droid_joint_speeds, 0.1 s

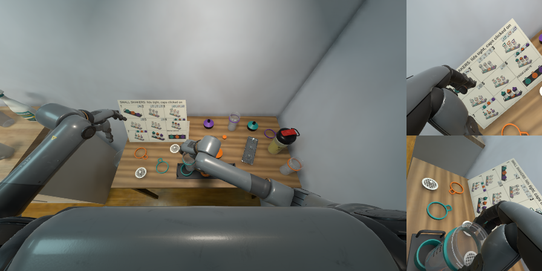R joints 13 23 -61 110 14 -58 12, 400 70 1005, 1 -1 -100, 56 83 0, 59, tips 17 7 124, 27 84 125, 6 80 125, -13 42 57. L joints -19 60 6 127 47 -61 21, 468 390 1154, -1 0 -100, -100 9 1, 96, tips 17 13 122, 29 -106 123, 6 -107 125, -18 -107 121. Torso joints 915. Base. Head 0 58. Camera 119 0 1655, 53 0 -85, 0 -100 0

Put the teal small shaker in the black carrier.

[0.03, -0.13, -0.12, -0.14, -0.03, 0.06, -0.04, 0.55, 0.000, 0.000, 0.000, 0.000, 0.000, 0.000, 0.000, 0.000, 0.000, 0.000, 0.000, 0.000, 0.00, 0.00, -0.01, 0.01, -0.01, -0.01, 0.01, 0.00, 0.000, 0.000, 0.000, 0.000, 0.000, 0.000, 0.000, 0.000, 0.000, 0.000, 0.000, 0.000, 0.000, 0.000, 0.000, 0.00, 0.00, 0.00]
